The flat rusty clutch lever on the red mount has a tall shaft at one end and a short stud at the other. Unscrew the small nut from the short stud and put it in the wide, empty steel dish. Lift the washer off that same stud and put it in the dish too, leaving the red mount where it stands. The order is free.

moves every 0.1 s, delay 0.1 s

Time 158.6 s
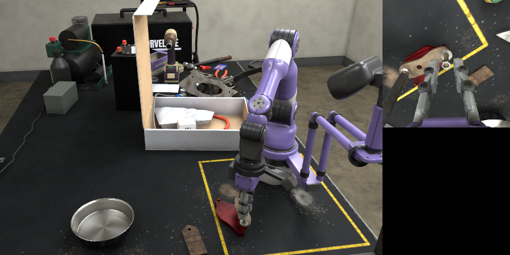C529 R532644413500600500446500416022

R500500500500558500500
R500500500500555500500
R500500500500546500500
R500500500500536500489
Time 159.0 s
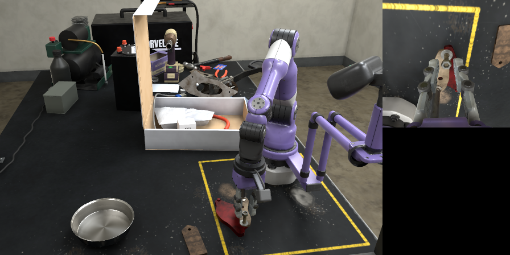C529 R532644413500600500401500485022

R500500500500527500500
R500500500500516500500
R500500500500489500500
R500500500500462500500
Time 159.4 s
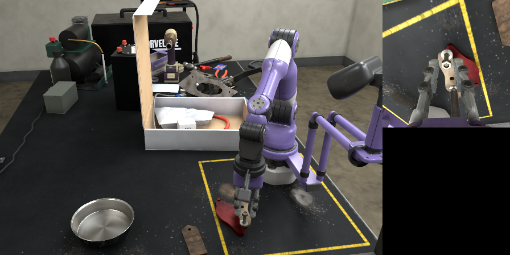C529 R532644413500600500401500515022

R500499500500448500500
R500499500500443500500
R500500500500442500500
R500500500500442500496
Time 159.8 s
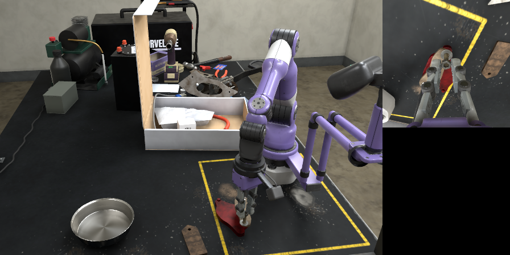C529 R532644413500600500420500440015

R500499500500442500505
R500499500500445500500
R500500500500454500500
R500500500500464500510
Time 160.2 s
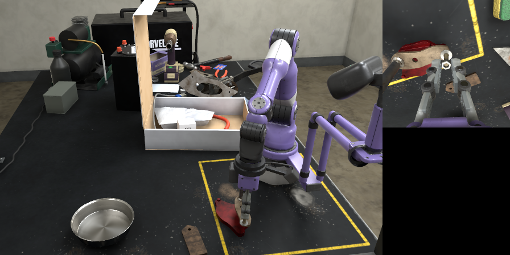C529 R532644413500600500491500400014

R500500500500473500507
R500500500500481500500
R500500500500490500500
hold
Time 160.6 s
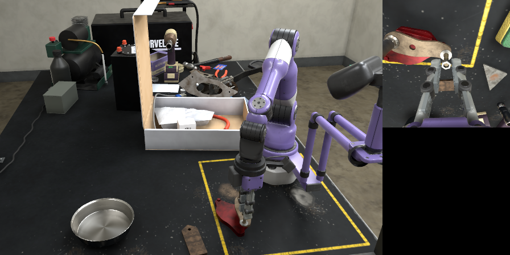C529 R532644413500600500528500404021

hold
R500500500500500500500
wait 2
R500500500500521500500
R500500500500543500500
R500500500500553500500
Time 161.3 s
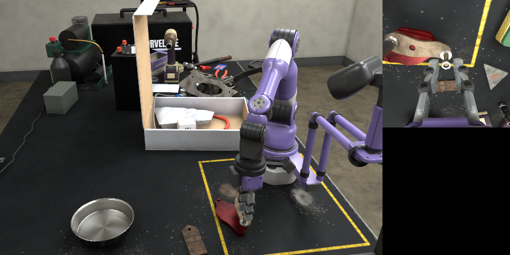C529 R532644413500600500525500403021

R500500500500557500500
R500500500500559500500
R500500500500558500500
R500500500500557500500
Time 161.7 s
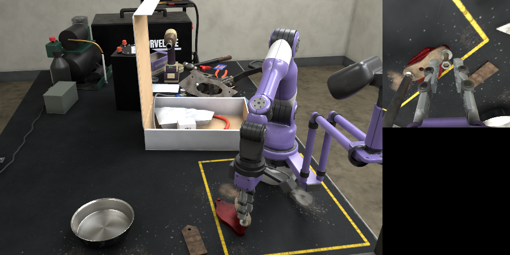C529 R532644413500600500436500423021

R500500500500555500500
R500500500500546500500
R500500500500536500490
R500500500500527500500
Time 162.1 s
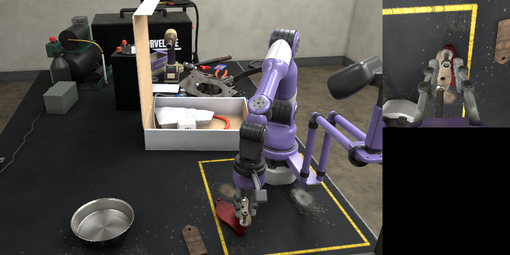C529 R532644413500600500400500492021

R500500500500516500500
R500500500500489500500
R500500500500462500500
R500500500499448500500
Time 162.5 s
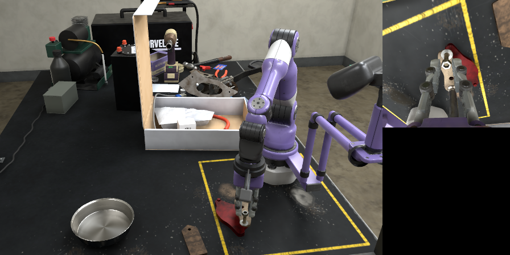C529 R532644413500600500400500509015

R500500500499443500500
R500500500500442500495
R500500500500442500500
R500500500500443500500
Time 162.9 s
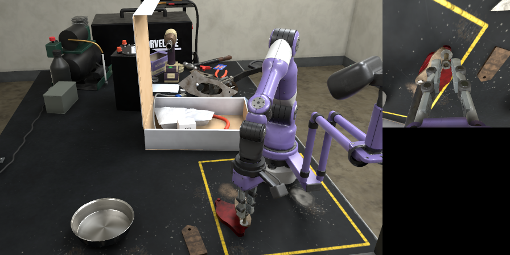C529 R532644413500600500427500432015

R500500500500445500500
R500500500500454500500
R500500500500464500510
R500500500500473500507
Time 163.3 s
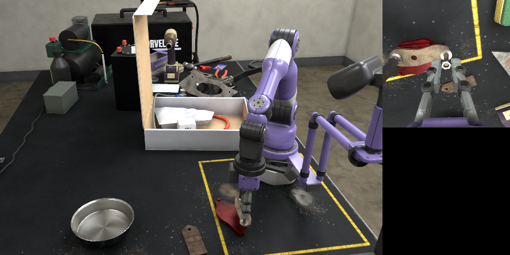C529 R532644413500600500498500400015

R500500500500484500500
R500500500500511500500
R500500500500537500500
R500500500500551500500
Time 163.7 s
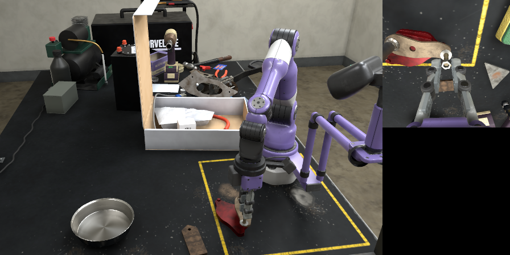C529 R532644413500600500521500402015

R500500500500557500500
R500500500500558500500
R500500500500558500500
R500500500500558500500
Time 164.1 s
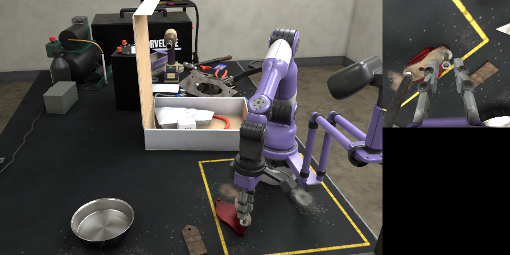C529 R532644413500600500437500422022

R500500500500555500500
R500500500500546500500
R500500500500536500489
R500500500500527500500
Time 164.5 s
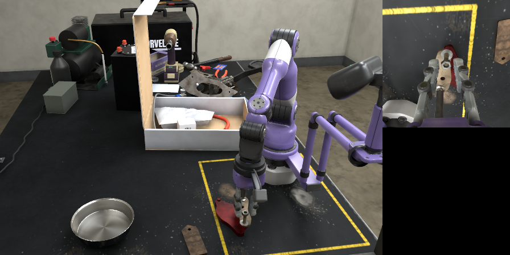C529 R532644413500600500400500492022

R500500500500516500500
R500500500500489500500
R500500500500462500500
R500500500500448500500
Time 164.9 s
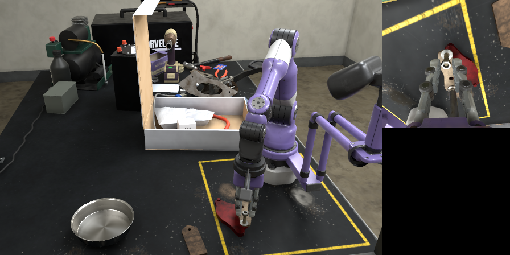C529 R532644413500600500400500509015

R500499500500443500500
R500499500500442500495
R500500500500442500504
R500500500500443500500
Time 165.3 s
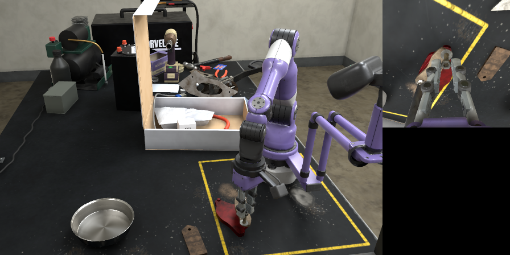C529 R532644413500600500427500432015

R500499500500445500500
R500499500500454500500
R500500500500464500510
R500500500500473500507
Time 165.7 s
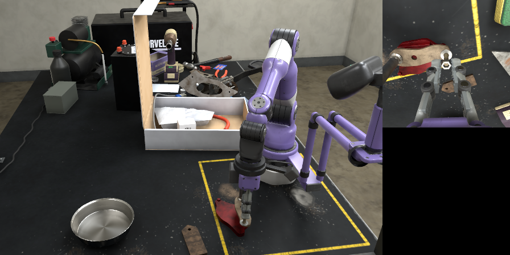C529 R532644413500600500491500400015

R500500500500484500500
R500500500500511500500
R500500500500538500500
R500500500500552500500
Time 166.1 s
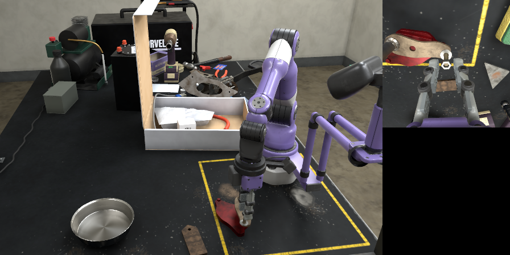C529 R532644413500600500521500402022

R500500500500556500500
R500500500500558500500
R500500500500558500500
R500500500500557500500
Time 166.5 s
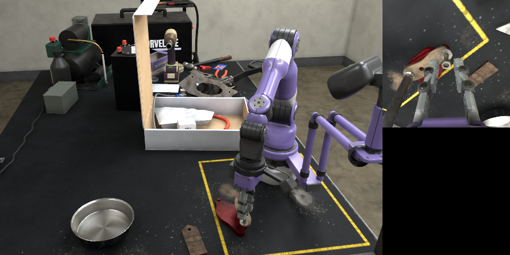C529 R532644413500600500437500423022

R500500500500555500500
R500500500500546500500
R500500500500536500489
R500500500500527500500
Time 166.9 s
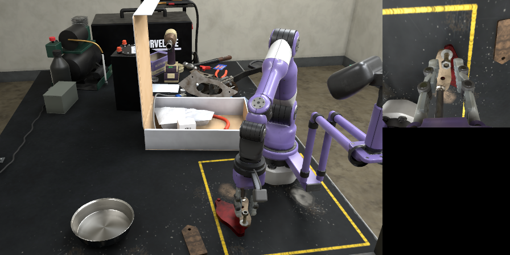C529 R532644413500600500400500492022

R500500500500516500500
R500500500500489500500
R500500500500462500500
R500500500500448500500
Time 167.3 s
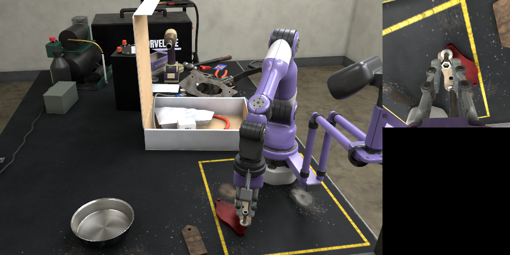C529 R532644413500600500400500509015

R500500500500444500495
R500500500500442500500
R500500500500442500500
R500500500500442500500
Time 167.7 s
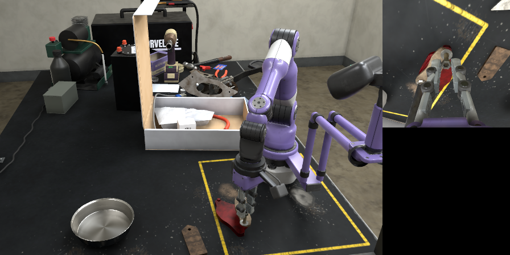C529 R533644413500600500427500432015

R500500500500445500500
R500500500500454499500
R500500500500464499510
R500500500500473500507
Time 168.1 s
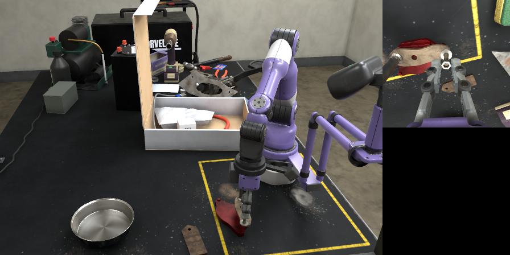C529 R532644413500600500498500400015

R500500500500481500500
R500500500500490500500
R499500500500497500500
hold
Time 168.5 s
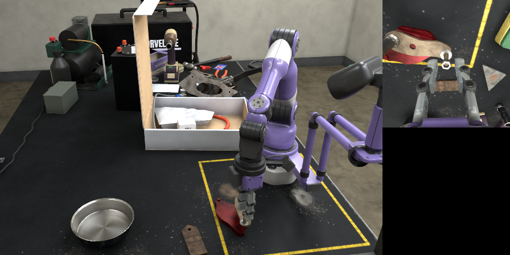C529 R533644413500600500528500404025

R500500500500500500500
hold
hold
R500500500500521500500
R500500500500543500500
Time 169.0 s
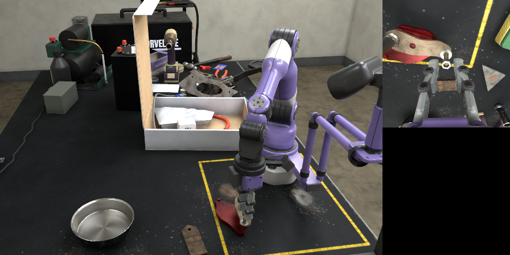C529 R532644413500600500525500403022

R500500500500554500500
R500500500500557500500
R500500500500558500500
R500500500500558500500
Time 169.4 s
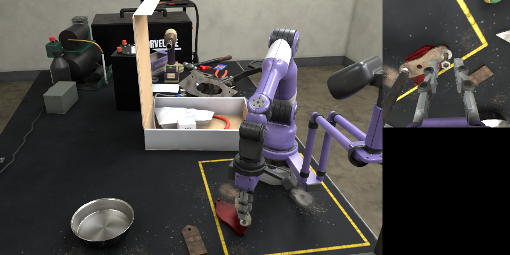C529 R532644413500600500446500416022

R500500500500557500500
R500500500500555500500
R500500500500546500500
R500500500500536500489
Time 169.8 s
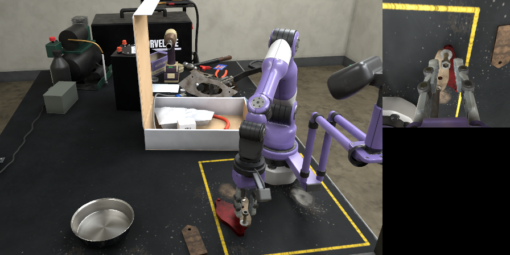C529 R532644413500600500401500484022

R500500500500527500500
R500500500500516500500
R500499500500489500500
R500499500500463500500
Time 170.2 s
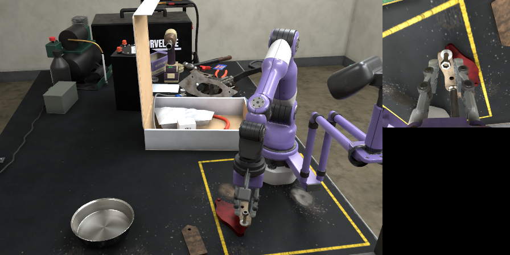C529 R532644413500600500401500515020

R500500500500449500500
R500500500500443500500
R500500500500442500497
R500500500500441500497
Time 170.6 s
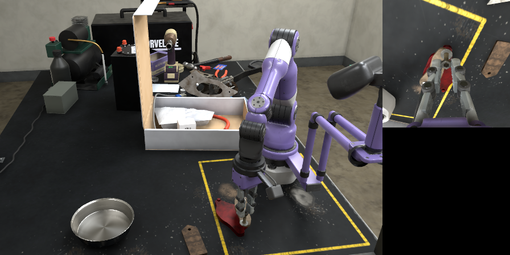C529 R532643413500600500420500440014

R500500500500442500497
R500500500500445500497
R500500500500455500497
R500500500500464500508
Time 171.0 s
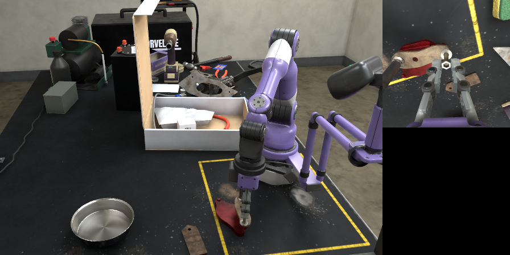C529 R532643413500600500491500400014

R500500500500473500500
R500500500500484500500
R500500500500511500500
R500500500500538500500
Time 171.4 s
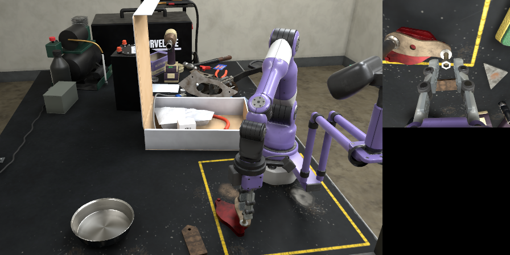C529 R532643413500600500521500402022

R500500500500552500500
R500500500500557500500
R500500500500558500500
R500500500500558500500
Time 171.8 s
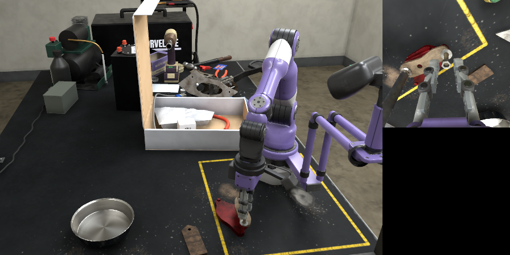C529 R532643413500600500446500416022

R500500500500557500500
R500500500500555500500
R500500500500546500500
R500500500500535500489
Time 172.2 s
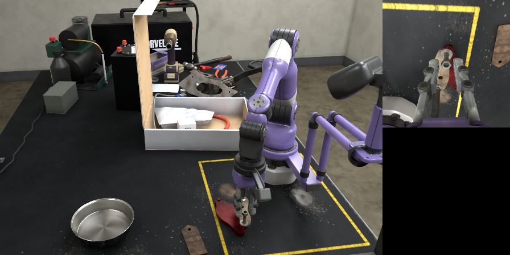C529 R532643413500600500401500485022

R500500500500527500500
R500500500500516500500
R500500500500489500500
R500500500500463500500
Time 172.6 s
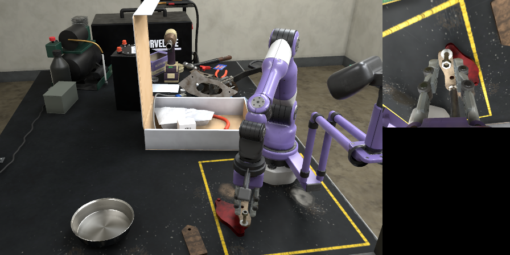C529 R532643413500600500401500515021

R500500500500449500500
R500500500500443500500
R500500500500441500500
R500500500500441500495
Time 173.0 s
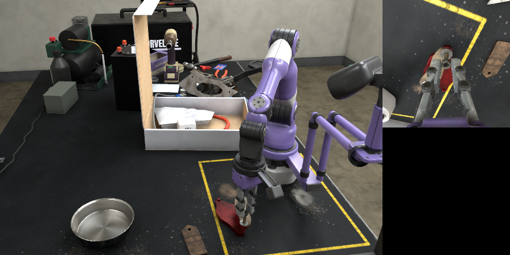C529 R532643413500600500420500441015

R500500500500443500500
R500500500500445500500
R500500500500454500500
R500500500500464499510
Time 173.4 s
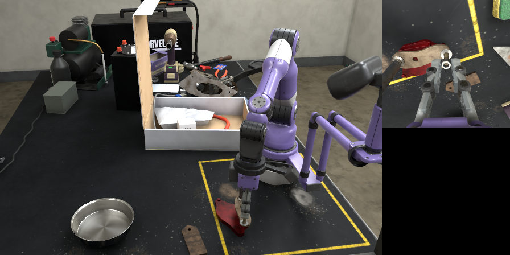C529 R532643413500600500491500400015

R500500500500473499507
R500500500500484500500
R500500500500511500500
R500500500500537500500
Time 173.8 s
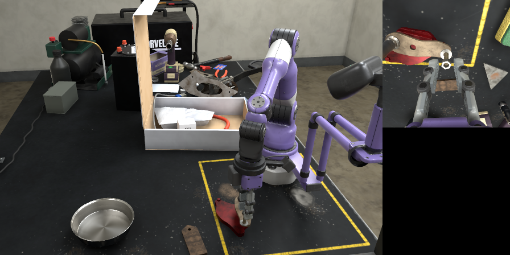C529 R532643413500600500521500402022

R500500500500551500500
R500500500500557500500
R500500500500559500500
R500500500500559500500
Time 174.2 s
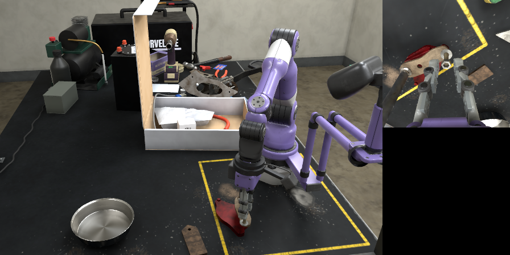C529 R532643413500600500446500416022

R500500500500557500500
R500500500500554500500
R500500500500546500500
R500500500500536500489
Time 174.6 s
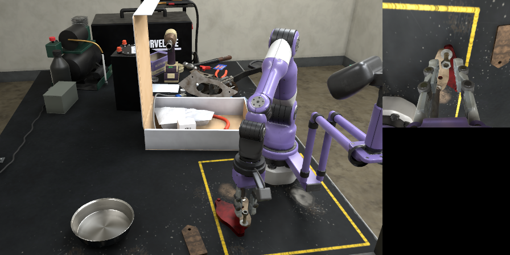C529 R532643413500600500401500485022

R500500500500527500500
R500500500500516500500
R500500500500489500500
R500500500500462500500
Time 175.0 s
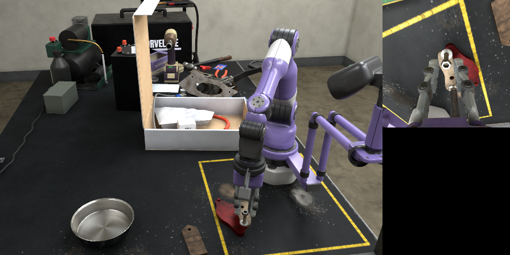C529 R532643413500600500401500515020

R500500500500448500500
R500500500500443500500
R500500500500442500495
R500500500500442500500
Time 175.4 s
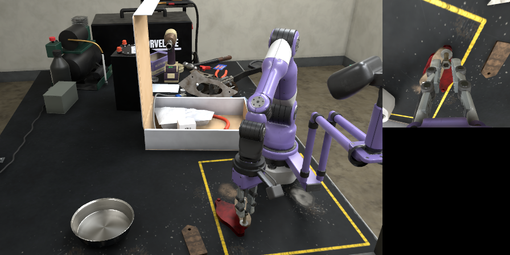C529 R532643413500600500420500440015

R500500500500443500500
R500500500500445500500
R500500500500454500500
R500500500500464500510
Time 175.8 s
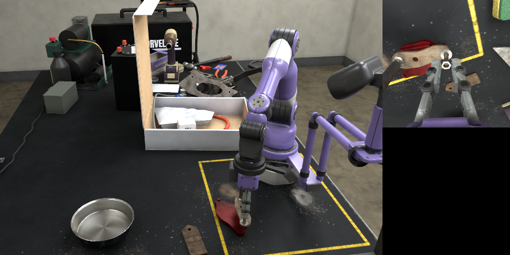C529 R532643413500600500491500400015

R500500500500473500507
R500500500500481500500
R500500500500490500500
R500500500500497500500
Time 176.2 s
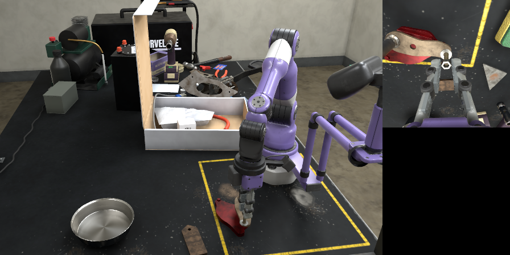C529 R532643413500600500528500404022

hold
R500500500500500500500
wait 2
R500500500500521500500
R500500500500543500500
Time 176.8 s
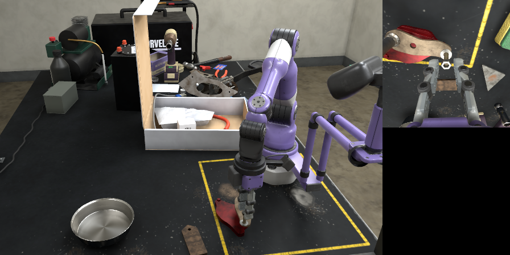C529 R532643413500600500529500404022

R500500500500553500500
R500500500500557500500
R500500500500558500500
R500500500500558500500
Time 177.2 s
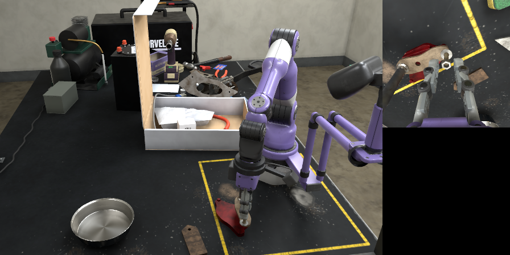C529 R532643413500600500456500410022

R500500500500558500500
R500500500500555500500
R500500500500546500500
R500500500500536500489
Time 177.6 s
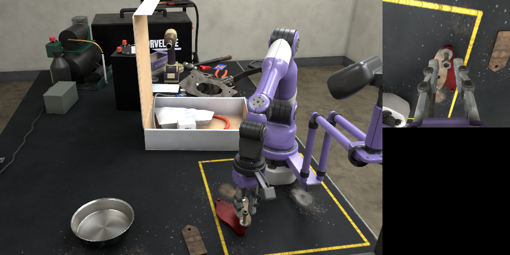C529 R532643413500600500406500467022

R500500500500526500500
R500500500500516500500
R500500500500489500500
R500500500500462500500
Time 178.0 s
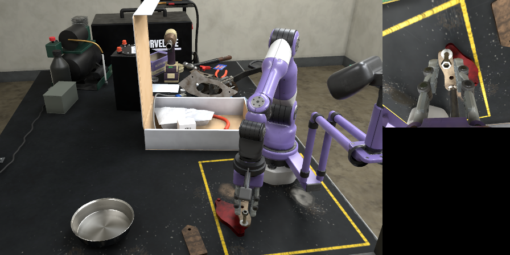C529 R532643413500600500402500518022

R500500500500449500500
R500500500500444500500
R500500500500441500495
R500500500500441500500
